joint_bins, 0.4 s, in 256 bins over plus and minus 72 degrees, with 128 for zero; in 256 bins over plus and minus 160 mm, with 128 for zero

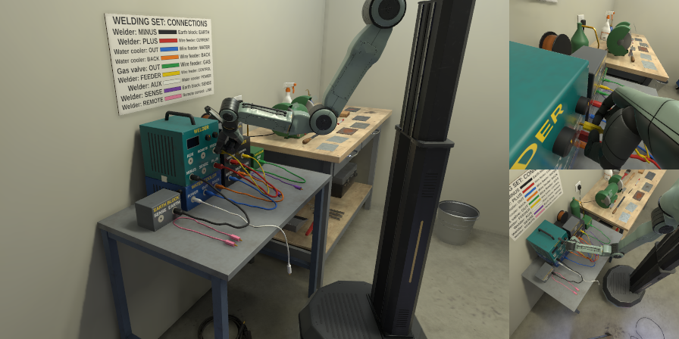R joints 0 20 82 -35 -96 124, 654 -126 998, 45 -6 -89, -48 -86 -18, 2, tips 22 40 127, 25 69 131, 8 55 75, -14 52 67. Torso joints 837. Base. Camera 450 1273 1480, 4 -93 -37, -100 -4 0

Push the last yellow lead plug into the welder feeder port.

128 128 128 128 128 128 0 128 135 123 129 121 122 128 128 128 128 128 128 128 128 128 128
